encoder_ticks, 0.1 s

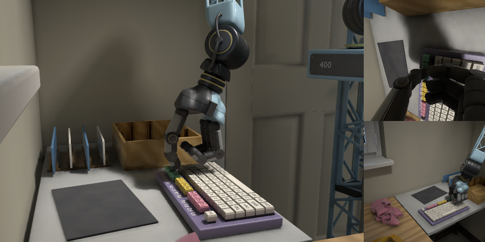R joints 39 46 32 134 -135 30 -50, 615 -109 62, 41 -12 -90, -87 25 -43, 0, tips 0 0 177, 30 14 132, 0 14 132, -30 14 132. Torso joints 534. Base. Camera 1053 587 306, -53 -82 -18, -84 54 0
2489,2573,2414,3569,507,2390,1483,0,0,0,177,30,14,132,0,14,132,-30,14,132,534,0,0,2048

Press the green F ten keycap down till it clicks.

2502,2571,2410,3570,498,2382,1478,0,0,1,176,30,14,133,0,15,132,-30,14,132,535,0,0,2048
